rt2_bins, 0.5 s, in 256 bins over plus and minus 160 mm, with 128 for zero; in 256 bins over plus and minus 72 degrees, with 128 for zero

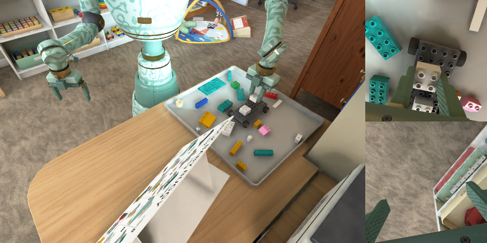R 372 -294 819, 0 0 -100, 0 100 0, 110. L 378 460 851, 0 -1 -100, 73 68 -1, 30. Base. Camera 1057 169 1440, -67 0 -74, -2 100 1

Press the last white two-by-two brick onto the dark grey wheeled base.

0 128 128 128 128 128 128 0 137 127 125 129 128 127 210 128 128 128
